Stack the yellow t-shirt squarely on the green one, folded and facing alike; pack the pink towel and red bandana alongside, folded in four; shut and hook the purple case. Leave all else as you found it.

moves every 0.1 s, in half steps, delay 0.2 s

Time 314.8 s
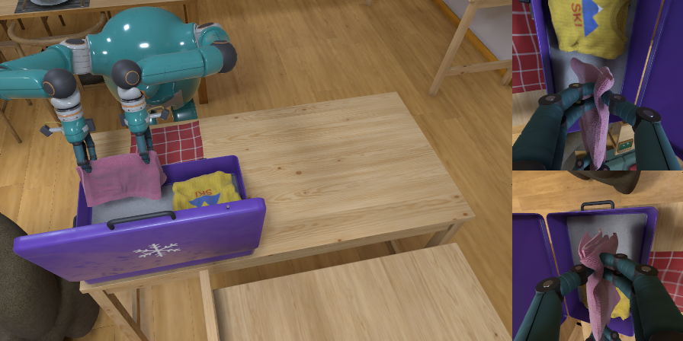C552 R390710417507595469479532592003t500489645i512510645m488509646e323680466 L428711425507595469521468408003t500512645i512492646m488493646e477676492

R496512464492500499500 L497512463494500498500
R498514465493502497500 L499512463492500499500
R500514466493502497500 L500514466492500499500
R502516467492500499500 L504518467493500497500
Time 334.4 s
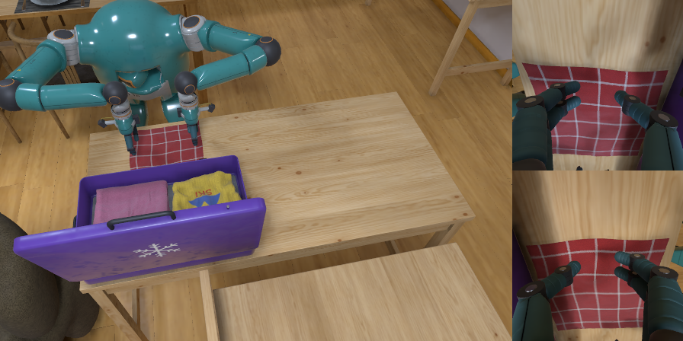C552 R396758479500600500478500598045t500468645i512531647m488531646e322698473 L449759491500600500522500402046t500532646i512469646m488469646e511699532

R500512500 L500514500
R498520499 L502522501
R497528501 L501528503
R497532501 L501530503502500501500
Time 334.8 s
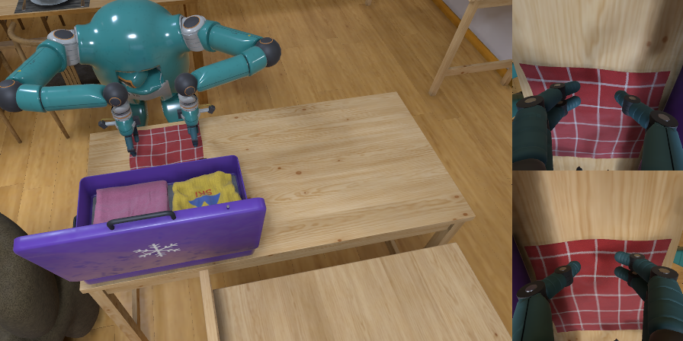C552 R396760479500600500478500598045t500468645i512531647m488531646e322699473 L449761491500600500522500402046t500532646i512469646m488469646e511699531

R500530500 L501530503
R500522500 L502524501
R500516500 L502518501
R499510502
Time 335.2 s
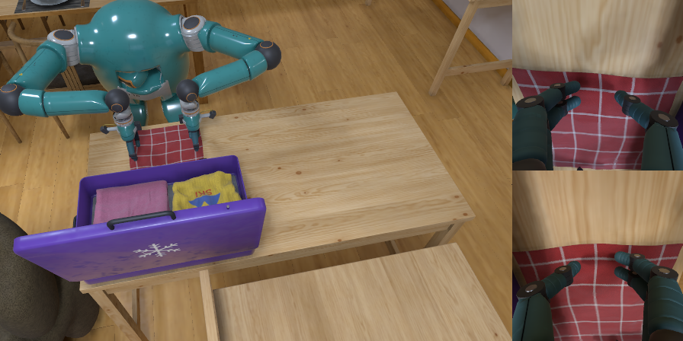C552 R396766479500600500478500598045t500468645i512531647m488531646e322702472 L449767492500600501522501402046t500532646i512469646m488469646e512702531

R500504500502500501500
L500500500
hold
hold
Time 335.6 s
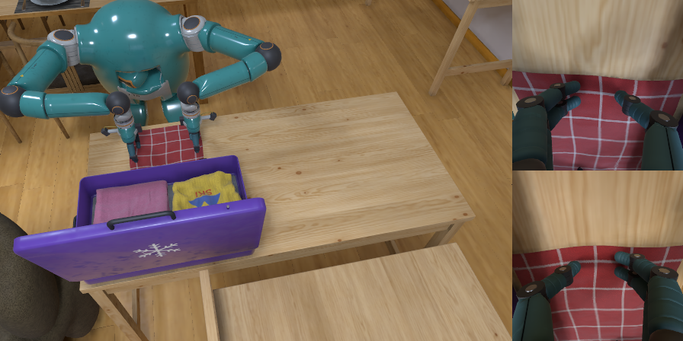C552 R396768479500600501478499598045t500468645i512531647m488531646e322703472 L449769492499600501522501402046t500532646i512469646m488469646e512703531

R500502500 L500502500
R500504500 L500504500
R500506500 L500506500
R500506500 L500506500
R500506500 L500506500
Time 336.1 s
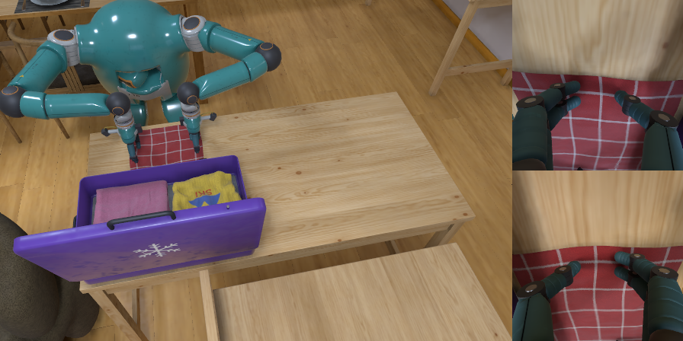C552 R396768479500600501478499598045t500468645i512531647m488531646e322704472 L449769492499600501522501402046t500532646i512469646m488469646e512704531

R500506500 L500506500
R498506499 L500506500
R498506499 L500504500
L500506500
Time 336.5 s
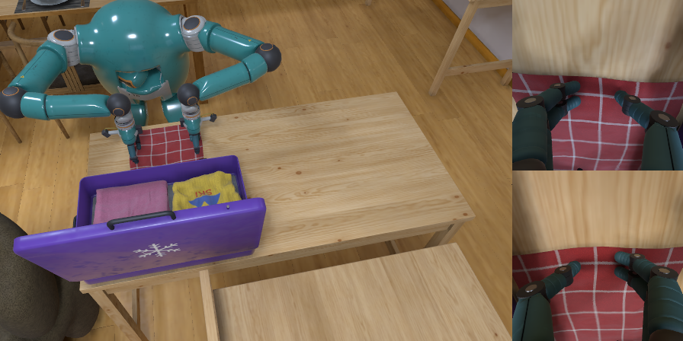C552 R396769479500600501478499598045t500468645i512531647m488531646e322704472 L449770492500600501522501402046t500532646i512469646m488469646e512704531

hold
R500506500 Li500500501
hold
L500504500
Rt500499501
hold
Rm500501501
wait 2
Rt500505500i500496500m500495500 Lt500495500i500505500m500505500
hold
Rt500506500i500495500m500495500 Lt500495500
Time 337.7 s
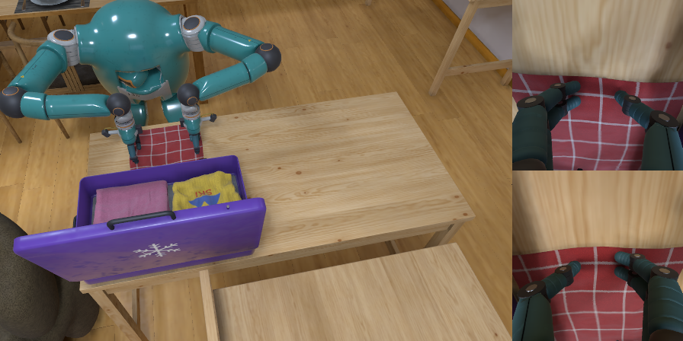C552 R396769479500600500478500598045t500468646i512531646m488531647e322704472 L449770492500600501522501402046t500532646i512469646m488469646e512704531

R497506501t500506500i500495500m500495500 Lt500495500i500505500m500505500
Rt500505500m500495500 Lt500495500i500505500
Rt500505500i500496500m500495500 Lt500495500m500504500
Rt500505500i500496500m500495500 Lt500495500i500504500m500504500
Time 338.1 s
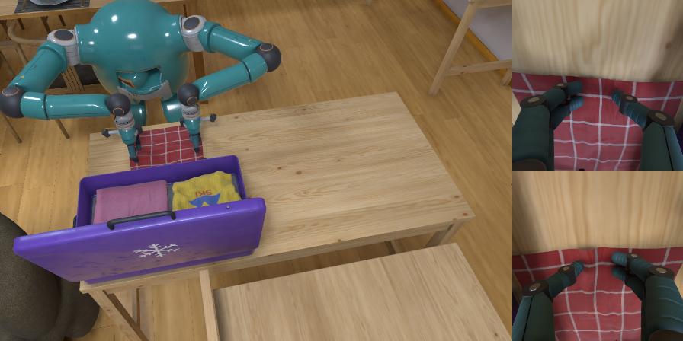C552 R396769479500600500478500598036t500473646i512526646m488526647e322704472 L449770492500600501522501402037t500527646i512473646m488474646e512704531

Rt500505500i500496500m500495500 Lt500495500i500504500m500504500
Rt500505500i500496500m500495500 Lt500495500i500504500m500504500
Rt500505500i500496500m500495500 L502506501t500495500i500504500m500504500
Rt500505500i500496500m500495500 Lt500495500i500504500m500504500
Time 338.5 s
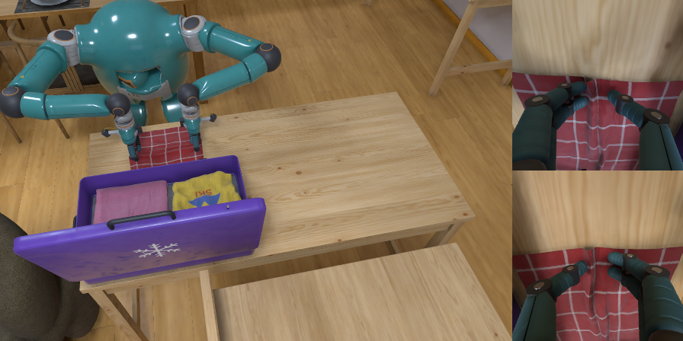C552 R396769479500600500478500598025t500479645i512521646m488521647e322704472 L449770492500600501522501402026t500522645i512478646m488479646e512704531

Rt500505500i500496500m500495500 L499506502503500499500t500495500m500504500
Rt500505500i500496500m500495500 Lt500496500i500504500m500504500
Rt500504500i500496500m500495500 Lt500496500m500504500
Rt500504500i500496500m500495500 L502504501t500496500i500504500m500504500
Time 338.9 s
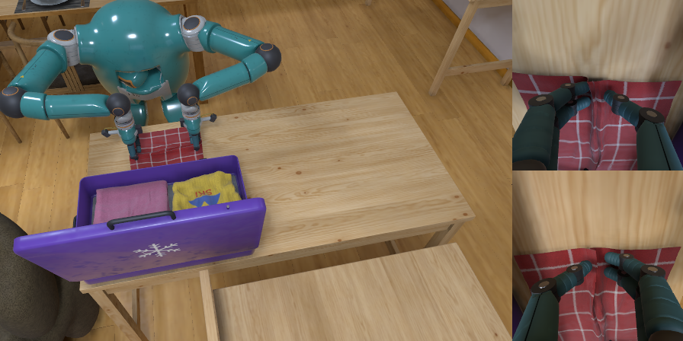C552 R396769480500600500478500598014t500485645i512517646m488515647e322704472 L449770492500600501522501402016t500516645i512482646m488483646e512704531

R500506500t500504500i500496500m500495500 Lt500496500m500504500
Rt500504500i500496500m500495500 Lt500496501i500503501m500504501
Rt500504500i500496500m500495500 L499506502t500496501i500503501m500504501
Rt500504500i500496500m500496500 Lt500496500i500504500m500505500
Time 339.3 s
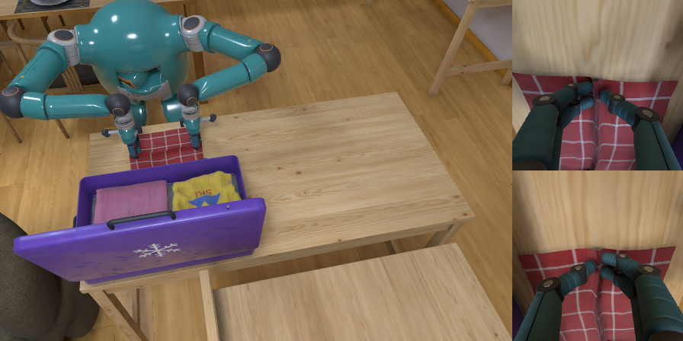C552 R396769480500600501478499598004t500490645i512512646m488510646e322704472 L449770492500600501522501402007t500511645i512486646m488488646e512704531

Rt500504500i500496500m500495500 Lt500495500i500505500m500506500
Rt500499500i500495500m500495500 L502506501t500495500i500505500m500506500
Rt500499500i500495500m500499500 Lt500500499i500505500m500506500
Ri500494499 L502506501t500500499i500507499m500502499
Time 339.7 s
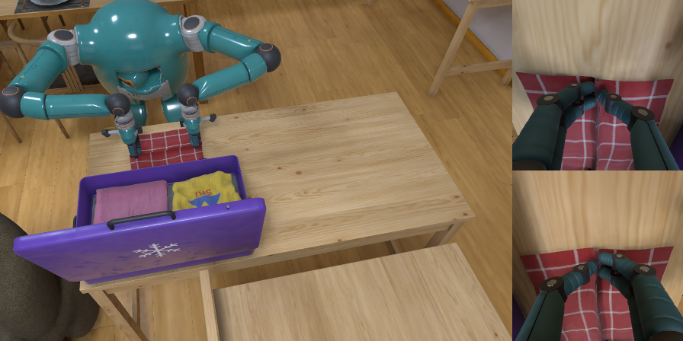C552 R396769480500600501478499598000t500492646i512509647m488507647e322704472 L449770492500600501522501402000t500507646i512489647m488492647e512704531

Ri500494499 Li500507499
R499506497t500501499i500499499m500498499 Li500507499
Rt500513494i500491495m500489495 Lt500494498i500505498m500506498
Rt500524487i500482490m500480490 Lt500482491i500514493m500516493
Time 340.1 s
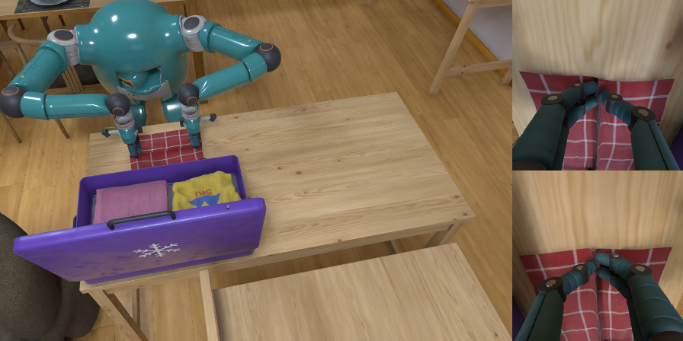C552 R396769480500600501478499598000t500491646i512505647m488507647e322704472 L449770492500600501522501402000t500509646i512492647m488493647e512704531

Rt500531480i500476486m500475486 Lt500471482i500522487m500524487
L502504501t500468479i500525485m500526485
R496506499 L502504501
hold
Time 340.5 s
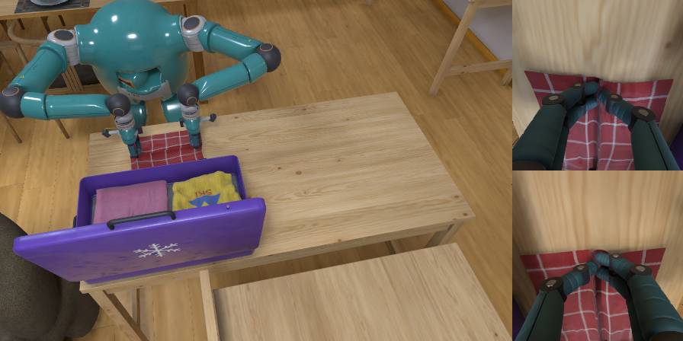C552 R396769480500600501478499598000t500492645i512505646m488504646e322705472 L449770492500600501522501402000t500508646i512493647m488495647e512704531

L504506501
R496508499
Lt500470480
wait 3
R496506500
hold
hold
R494508498
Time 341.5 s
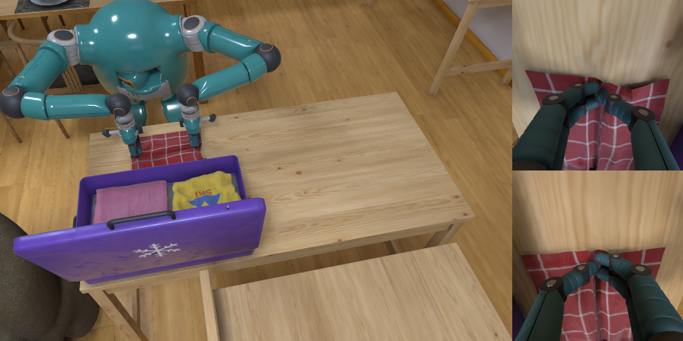C552 R397769480501600501478499597000t500493645i512504646m488504646e322705472 L449770492500600501522501402000t500507645i512494646m488495647e512704531

hold
R494506498
hold
hold
hold
R494508498
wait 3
R494506498
hold
hold
R496508499
hold
hold
R494506498
hold
hold
R496500499 L502500501
R498492499 L500490500
R499478497 L501478498
R500468500 L500468500
R500462500501500503500 L499462502
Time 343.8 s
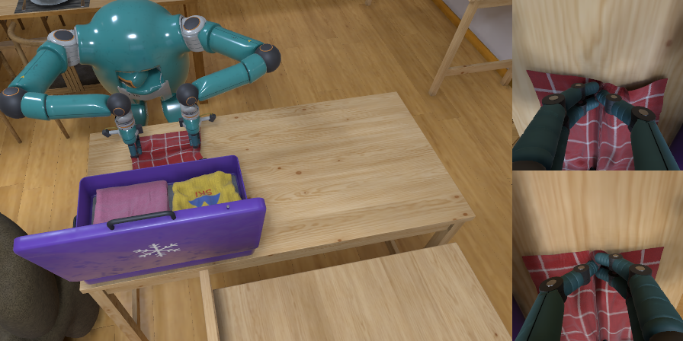C552 R397769480500600501478499597000t500493645i512504646m488504646e323704472 L448770492500600502522502402000t500507645i512494646m488496646e511704530

R500462500 L499462502
R502464501502502501500 L501464503502500501500
R500464500502502501500 L499464502
R499464502502500501500 L499464502503500499500
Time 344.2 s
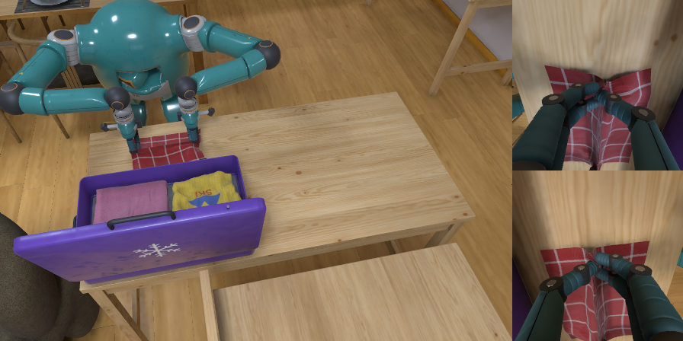C552 R397761480499600501478498597000t500493644i512504646m488503646e323701472 L448762492500600502522502402000t500507645i512494646m488496646e511701531

R499464504 L500464504
R500464506502500501500 L500464504502500501500
R500464506 L500464504
R498466506502500501500 L500466506502500501500
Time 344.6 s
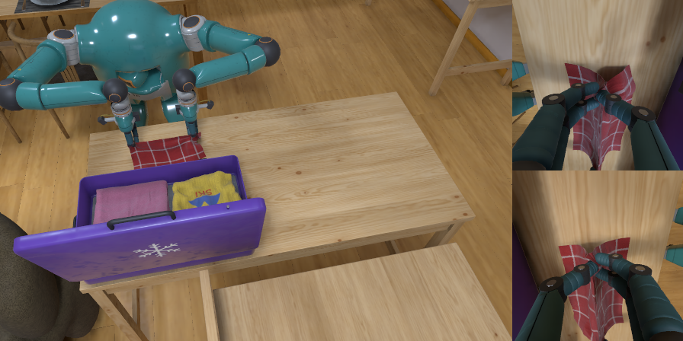C552 R397754480499600502478498598000t500493644i512504646m488503646e323697473 L448755493500600503522503402000t500507645i512494646m488496646e511698531

R497466507 L497466507
R496466509502500501500 L496466509503500499500e497476503
R497468514504500501500 L497470514504500500500e497480503
R496478522504500501500 L496478522
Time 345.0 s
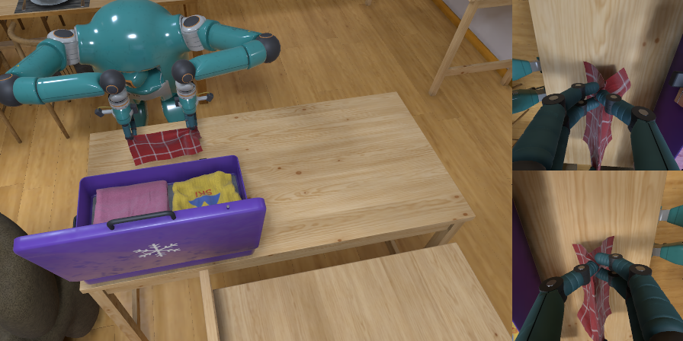C552 R397746482499600504478496598000t500493644i512504646m488503646e323693474 L448747494499600504522504403000t500507645i512494646m488496646e511695532

R493488529506500502500 L495488530506500502500
R492492533 L493492534
R493496536504500500500e494488504 L493496534504500501500
R493496536504500500500e495492502 L492496533504500500500
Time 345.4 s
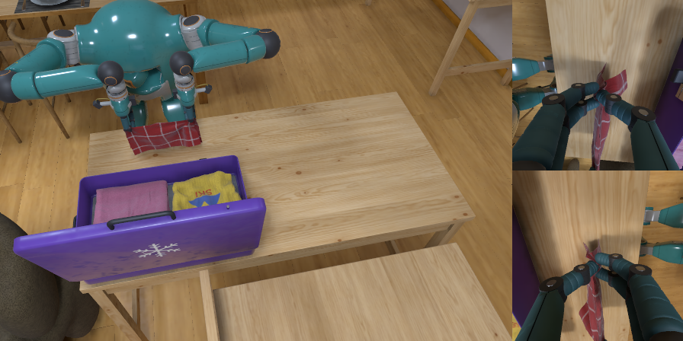C552 R396741486498600506478493597000t500493645i512504646m488503646e323691474 L447742498499600507522507403000t500507645i512494646m488496646e511692533

R492498533504500501500e497496501 L492498533504500500500
R494500528504500501500e499494502 L494500528504500501500
R497500520e500500500 L497500520
L498500510
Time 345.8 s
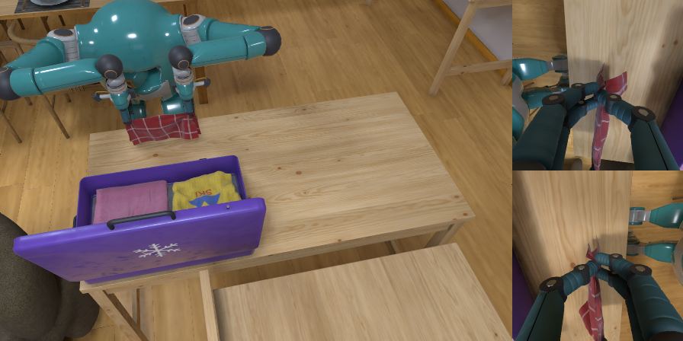C552 R394740494498600509478491597000t500493645i512504646m488503646e322689475 L445741506499600509522509403000t500507645i512494646m488496646e511691534

hold
R498502499 L500500500
hold
R500500500
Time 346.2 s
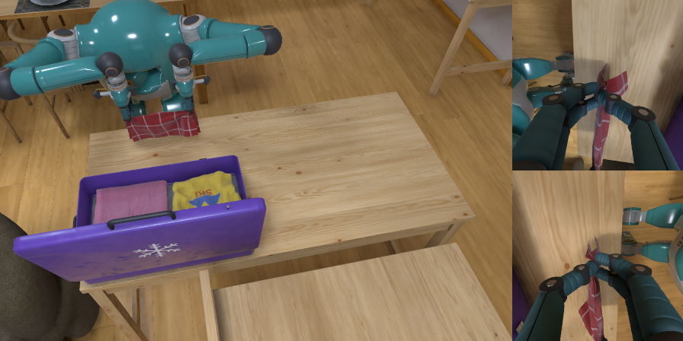C552 R393740496497599510478490597000t500493645i512504646m488503646e322689475 L444741508498599510522510403000t500507645i512494646m488496646e512691535

hold
hold
hold
hold
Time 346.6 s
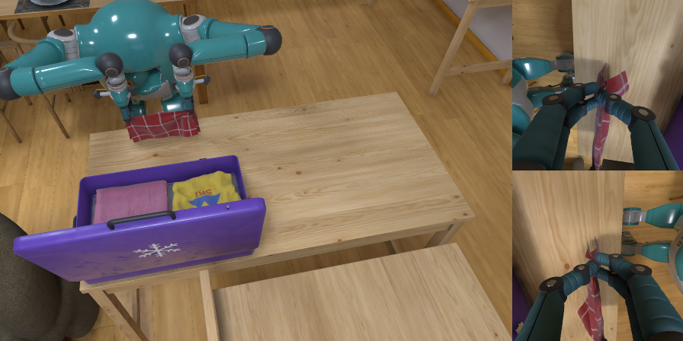C552 R393740496497599510478490597000t500493645i512504646m488503646e322689475 L444741508498599510522511403000t500507645i512494646m488496646e512690535

hold
hold
hold
R500498494 L502500494
R503498486498500499500 L503498486498500499500
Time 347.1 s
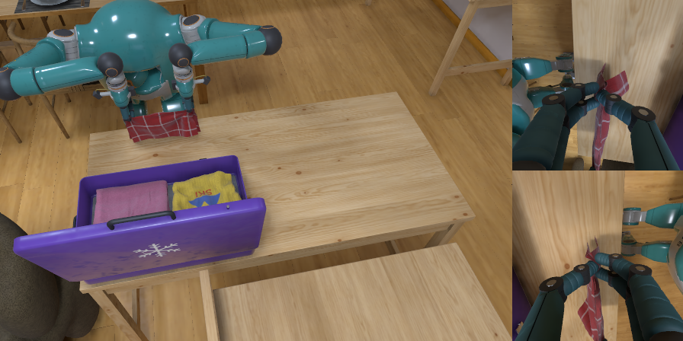C552 R393740496497599510478490597000t500493645i512504646m488503646e322689475 L444741508498599510522511403000t500507645i512494646m488496646e512690535

R504496478496500499500 L504494478496500499500
R506494472494500498500 L506492472494500498500
R505494470494500498500 L507494471494500498500
R505494470494500500500 L507494471494500500500
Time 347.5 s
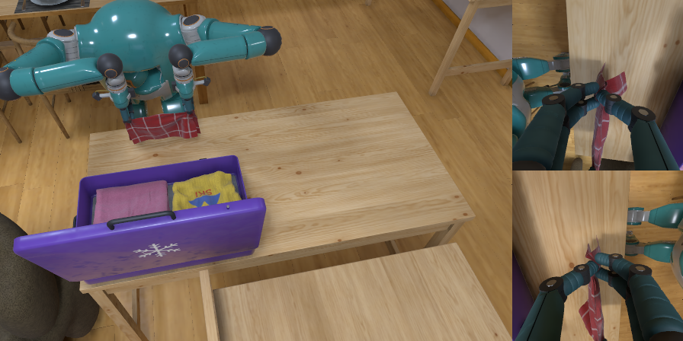C552 R394739493498600508478492597000t500493645i512504646m488503646e322689475 L445740505498600509522509403000t500507645i512494646m488496646e511691535

R506496468494500500500 L505494470492500499500
R507496471494500500500 L505496470493500497500
R505496470494500498500 L508496469494500498500
R505496470493500497500 L508496469494500500500
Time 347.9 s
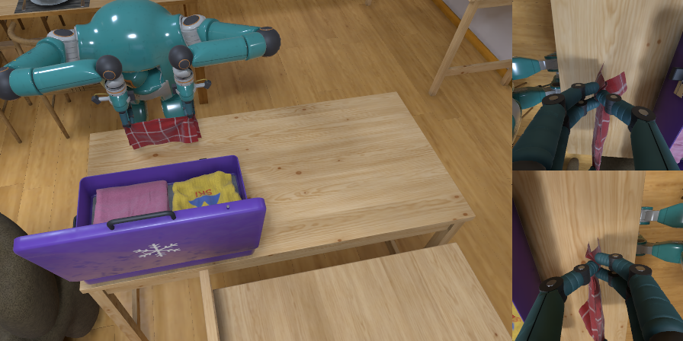C552 R396738486499600504478496597000t500493644i512504646m488503646e323689475 L446739498499600504522504403000t500507645i512494646m488496646e511691534

R508496469493500497500 L507496471492500499500
R507498471492500499500 L507498471493500497500
R507500471494500500500 L508500469494500498500
R506500468494500498500 L505500470494500500500
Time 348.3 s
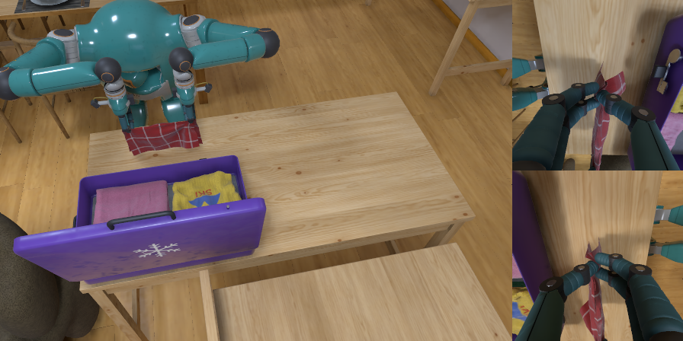C552 R397737480500600499478501598000t500493644i512504646m488503646e323689475 L448738492500600499522499402000t500507645i512494646m488496646e510691532

R506500468494500498500 L505500470494500500500
R505502470494500498500 L508500469494500498500
R507504471494500500500e504496501 L508502469494500498500e497494497
R508504469494500500500 L507504471494500500500e495496496
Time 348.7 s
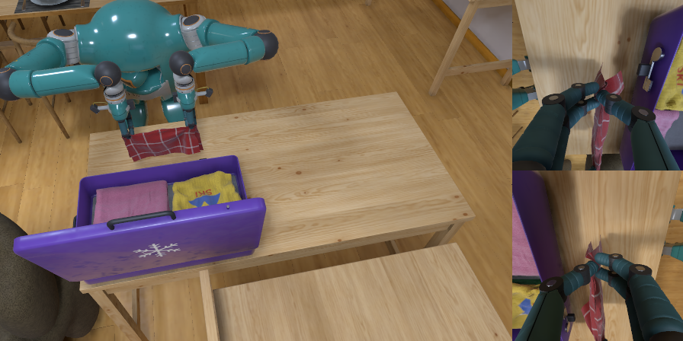C552 R398737473501600495478506597000t500493644i512504646m488503646e324689475 L449738485501600495522495403000t500507645i512494646m488496646e509692530

R507502471494500500500 L507504471494500500500
R507504471494500498500 L507504471494500498500
R505508470493500497500 L507506471493500497500
R504510472492500499500 L507508471490500498500
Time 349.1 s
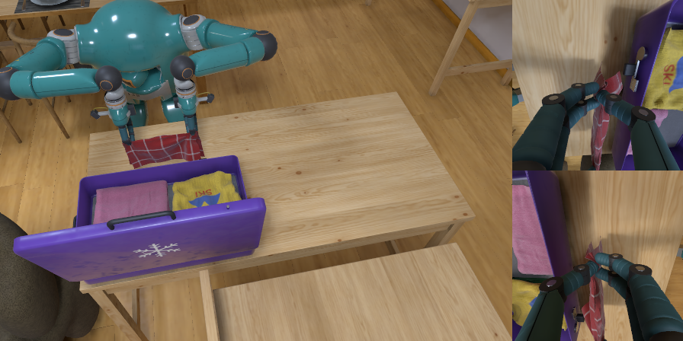C552 R400738466502600490478510597000t500493644i512504646m488503646e325689475 L451739478502600491522491403000t500507645i512494646m488496646e508692529

R505514476492500499500 L506514474492500499500
R505522481494500498500 L505522481494500498500
R502526490494500498500 L501526492494500498500
R499526502 L499526504
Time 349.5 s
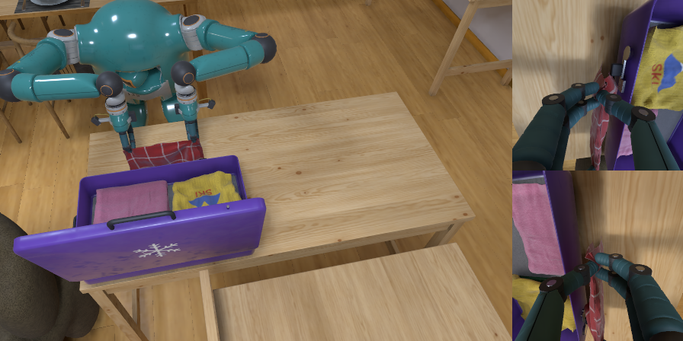C552 R401741460503599485478515596000t500493644i512504646m488503646e325690474 L452742472503599485522485404000t500507645i512494646m488496646e507693528

R496520516496500499500 L498520516496500500500
R493516523 L495516524
R494516528497500501500 L494516528498500499500
R494516528497500501500 L494518526498500499500
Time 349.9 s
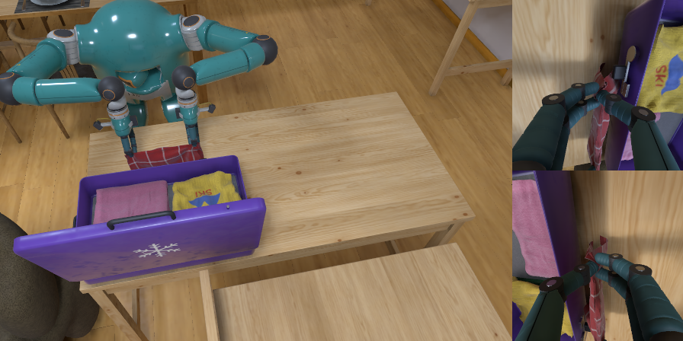C552 R401746462504598482478518596000t500493644i512504646m488503646e324693474 L452747474504598482522482404000t500507645i512494646m488496646e508695529

R494518528498500499500 L494518526498500499500
R494518526498500499500 L494518526498500499500
R494520526 L494520526
R495520524498500499500 L495522524498500499500
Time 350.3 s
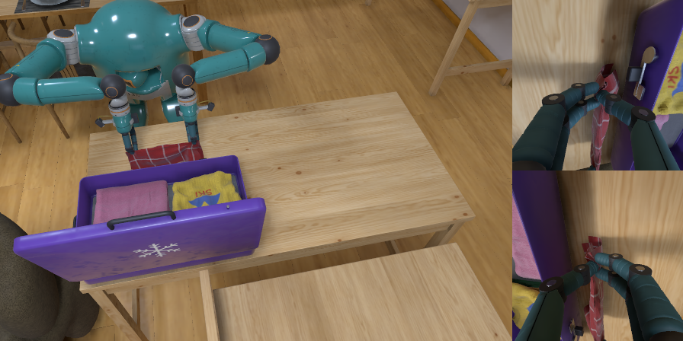C552 R400749467504598481478520596000t500493644i512504646m488503646e323694474 L451750479505598480521480404000t500507645i512494646m488496646e510696531

R493520523 L495520524
R493520523 L494520526
R495520524498500499500 L495520524498500499500
R495520524 L496522522
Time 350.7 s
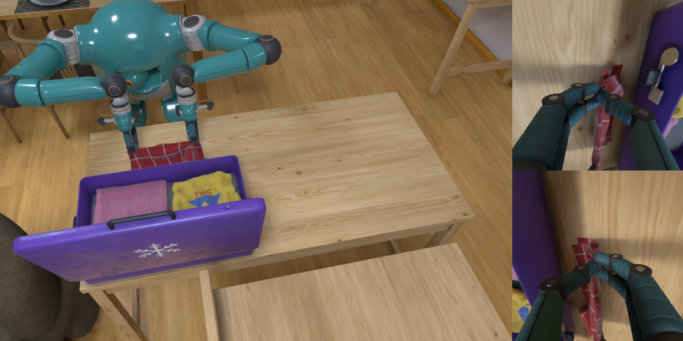C552 R398754473505598480478521595000t500493644i512504646m488503646e322695473 L449755485505598479521479405000t500507645i512494646m488496646e512698532

R494522526 L495522524e504500506
R495522524e504502500 L495522524
R493522523497500501500 L495520524497500501500
R496520522 L495520524
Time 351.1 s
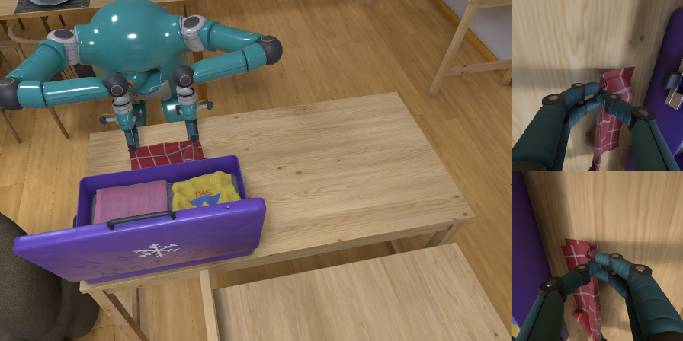C552 R397759478505598479478522595000t500493644i512504646m488503646e322697473 L448759490505597478521478405000t500507645i512494646m488496646e513699533

R495524524 L495524524
R493522523 L496522522
R493522523 L496522522
R496520522498500499500 L496522522
